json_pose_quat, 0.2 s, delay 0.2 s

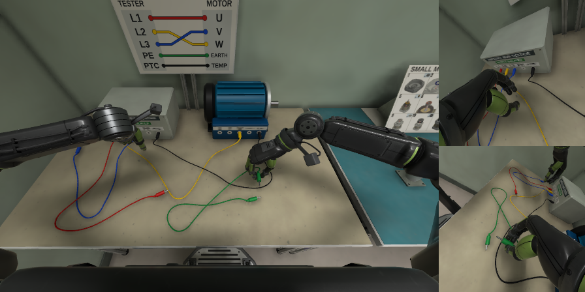R 356 -133 100, -17 -3 -98, 6 100 -4, 8, tips 15 34 124, 23 57 126, 7 57 125, -10 43 56, -22 41 51. L 455 279 142, 5 -5 -100, -78 -62 -1, 21, tips 15 -28 124, 23 -65 125, 6 -65 126, -10 -41 66, -21 -39 60. Base. Head 0 52. Camera 98 0 584, 62 0 -79, 0 -100 0
{"right": {"position": [0.356, -0.133, 0.100], "rotation": [0.086, -0.029, -0.996, 0.016], "gripper": 0.008, "thumb": [0.015, 0.034, 0.124], "index": [0.023, 0.057, 0.126], "middle": [0.007, 0.057, 0.125], "ring": [-0.010, 0.043, 0.056], "little": [-0.022, 0.041, 0.051]}, "left": {"position": [0.455, 0.279, 0.142], "rotation": [0.011, 0.901, -0.433, 0.032], "gripper": 0.021, "thumb": [0.015, -0.028, 0.124], "index": [0.023, -0.065, 0.125], "middle": [0.006, -0.065, 0.126], "ring": [-0.010, -0.041, 0.066], "little": [-0.021, -0.039, 0.060]}, "base": [0.000, 0.000, 0.000], "head": [0.001, 0.901]}

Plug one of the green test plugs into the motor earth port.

{"right": {"position": [0.382, -0.134, 0.102], "rotation": [0.105, -0.273, -0.956, -0.001], "gripper": 0.000, "thumb": [0.017, 0.055, 0.116], "index": [0.021, 0.046, 0.122], "middle": [0.006, 0.047, 0.120], "ring": [-0.010, 0.044, 0.056], "little": [-0.021, 0.041, 0.051]}, "left": {"position": [0.456, 0.279, 0.142], "gripper": 0.022, "index": [0.023, -0.064, 0.125], "middle": [0.006, -0.066, 0.126], "little": [-0.021, -0.039, 0.059]}}
